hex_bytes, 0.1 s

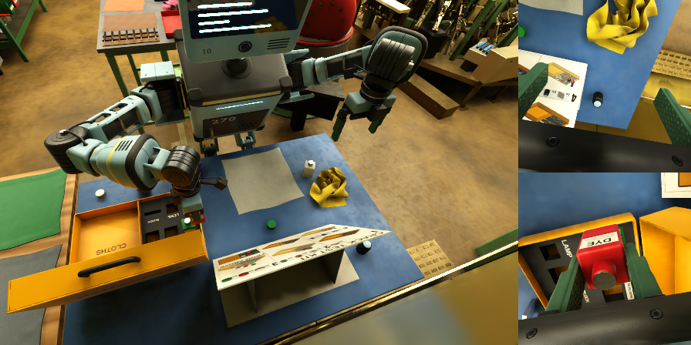R -145 661 354, 1 100 -1, 32 -1 -95, 39. L 292 473 512, 0 100 0, 95 0 32, 110. Base. Camera 812, 5 80 60, 100 -6 0

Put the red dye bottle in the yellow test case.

7387DD7FD800800800B6A800800800800800800000800800800
